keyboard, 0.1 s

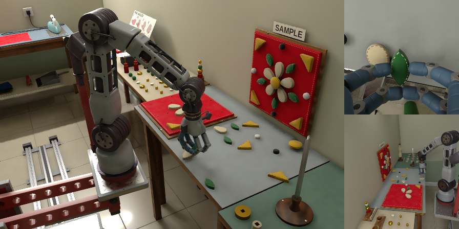R 44 705 949, 0 100 -1, 66 -1 -75, 21, tips 18 -20 131, 18 17 131, -18 7 127, -18 -5 127. Base. Camera 756, -3 50 87, 100 5 0

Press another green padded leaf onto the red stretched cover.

> a9 w26 e1 x15
